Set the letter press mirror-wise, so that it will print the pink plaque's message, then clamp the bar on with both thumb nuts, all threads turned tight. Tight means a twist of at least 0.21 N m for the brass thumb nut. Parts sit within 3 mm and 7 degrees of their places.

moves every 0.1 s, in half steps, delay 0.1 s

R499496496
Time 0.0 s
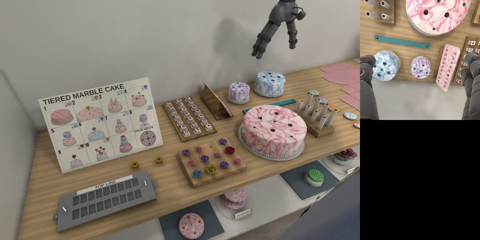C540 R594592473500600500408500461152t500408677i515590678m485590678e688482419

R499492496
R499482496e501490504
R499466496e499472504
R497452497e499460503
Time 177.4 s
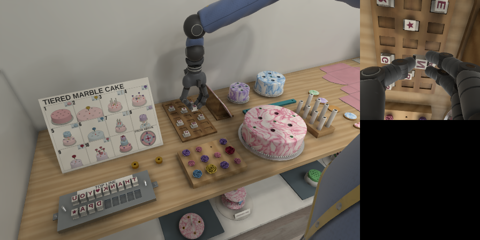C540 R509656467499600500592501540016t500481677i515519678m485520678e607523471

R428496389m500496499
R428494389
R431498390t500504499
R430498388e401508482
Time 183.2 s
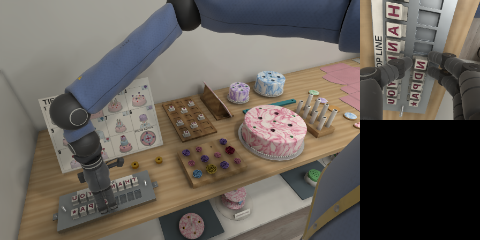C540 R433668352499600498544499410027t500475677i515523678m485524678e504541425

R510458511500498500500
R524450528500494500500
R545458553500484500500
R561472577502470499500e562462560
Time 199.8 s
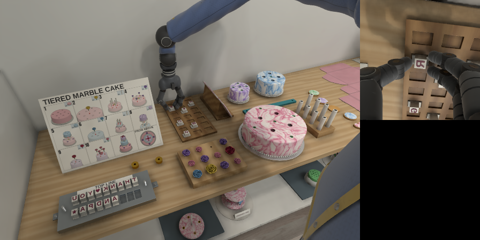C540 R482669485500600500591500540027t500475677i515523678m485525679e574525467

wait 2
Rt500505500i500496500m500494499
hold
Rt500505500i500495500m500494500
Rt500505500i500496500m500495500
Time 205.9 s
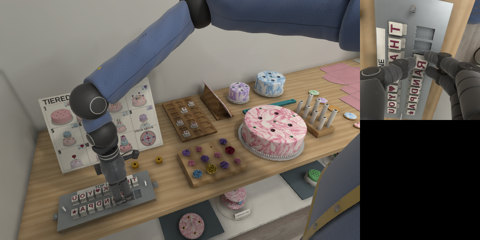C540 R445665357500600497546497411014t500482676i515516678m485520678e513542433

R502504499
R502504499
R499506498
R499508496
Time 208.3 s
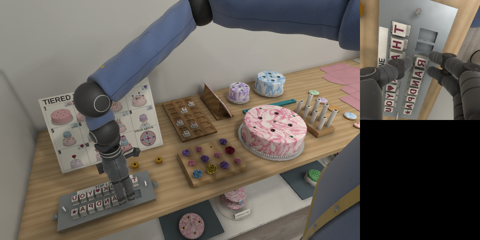C540 R446664358499600496551497414027t500475676i515524678m485524677e515540435

R547464567500472500500
R562480587502458499500
R571492597502452499500e585470561
R573496600502448499500e588470558
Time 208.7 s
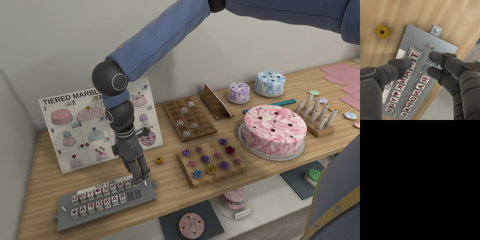C540 R457658374499600497569498428027t500475676i515524678m485524677e527533445

R573496600502448499500e589474555
R573496600502448499500e594476551
R573496602502448499500e600480548
R573498602502448499500e600480543
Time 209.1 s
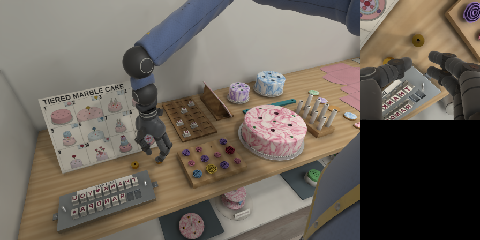C540 R472658396500600498591499459027t500475676i515524678m485524677e546527457

R573500600502448499500e598480537
R569494604503448501500
R562498608503448501500
R550496614503448501500
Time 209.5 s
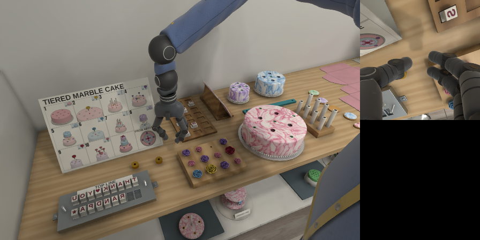C540 R487658419501600499600499497027t500475676i515524678m485524677e568522465

R532498618502448499500e563484513
R517498617503450501500e547482508
R509502604503462501500
R507512586503476501500
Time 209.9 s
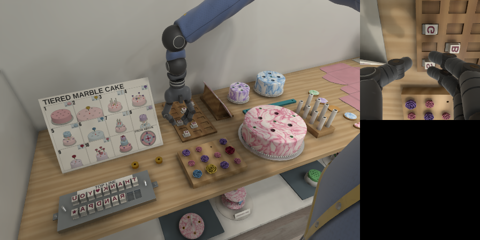C540 R493658444500600499594500533027t500475676i515524678m485524677e584518469

R503520560502488499500
R501526535e501526502
R500518513e505526503
hold
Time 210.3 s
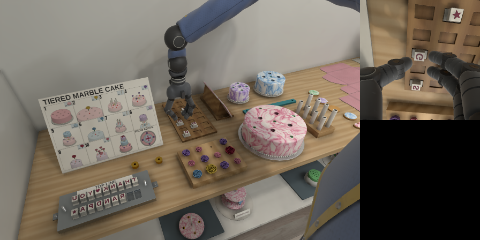C540 R494663456501600499592500540027t500475676i515524678m485524677e587521469

hold
hold
hold
hold
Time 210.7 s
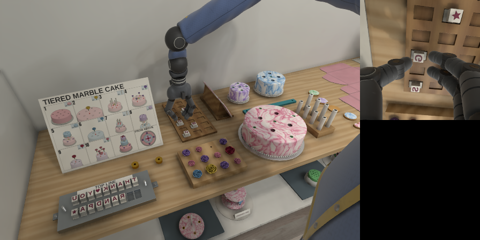C540 R494663456500600500592500540027t500475676i515524678m485524677e587522469

hold
hold
R499496496
R497496497
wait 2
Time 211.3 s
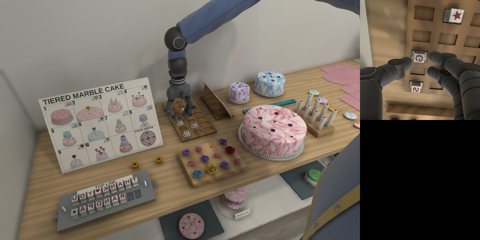C540 R494663456500600500592500540027t500475676i515524678m485524677e587522469

hold
R501506497501498502500
R499516498
R499522498
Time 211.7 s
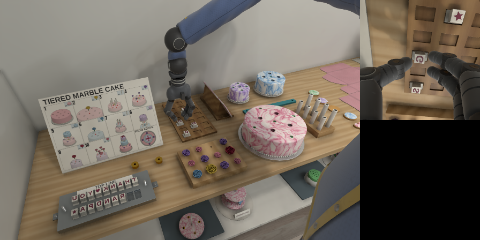C540 R494665456500600500591500541027t500475676i515524678m485524677e587523469

R499520496
R501514496
R501508497
R501502497
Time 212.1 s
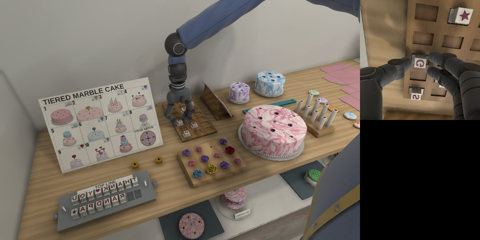C540 R493669456500600500591500541027t500475676i515524678m485524677e586525469

hold
hold
Rt500504500i500497500m500497500
Ri500496500
R501498496t500504500i500496500m500496500
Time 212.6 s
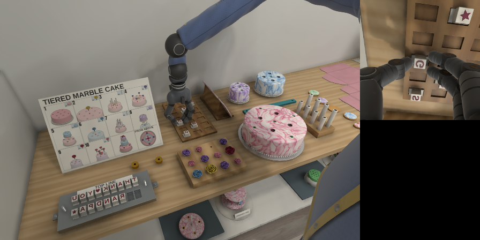C540 R493669456500600500591500541024t500477676i515523678m485523677e585526469

Rt500504500i500496500m500496500
Rt500504500i500496500
Rt500499500i500501500m500501500
Rt500502499i500498499m500499500
Rt500506498i500496499m500496499
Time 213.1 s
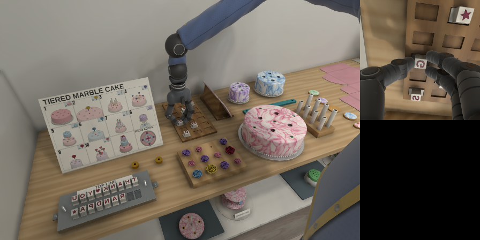C540 R493670456500600500591500541018t500479677i515520678m485520678e585526469

Rt500506498i500496499m500496499
Ri500496499
Rt500505498i500495499m500496499
hold
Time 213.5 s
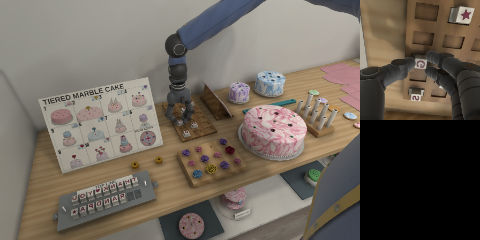C540 R493670456500600500591500541017t500480676i515519678m485520678e585526469

R501494497
R501480496
R499462492500502500500
R500444479500506500500
